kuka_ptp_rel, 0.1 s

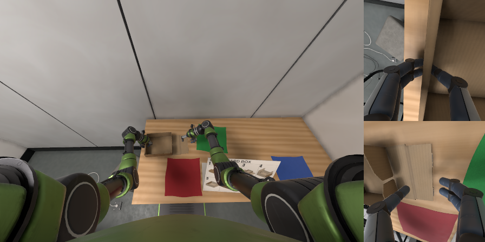R joints -5 16 61 58 -83 78, 530 -49 65, -3 30 -95, 8 -95 -30, 59, tips 0 -39 145, 12 38 146, -12 38 146. L joints 18 12 63 37 -87 71, 505 293 21, -1 4 -100, 7 -100 -4, 4, tips 0 13 144, 12 -8 144, -12 -8 144. Torso joints 765. Base. Camera 105 0 979, 56 0 -83, -1 -100 0

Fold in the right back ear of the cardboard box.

R: PTP_REL {A1 0.81, A2 0.56, A3 -2.25, A4 1.86, A5 -0.21, A6 -1.76}
R: GRIP(59.7)
L: PTP_REL {A1 0.69, A2 -0.08, A3 0.01, A4 1.19, A5 -0.55, A6 -0.86}
L: GRIP(0.0)
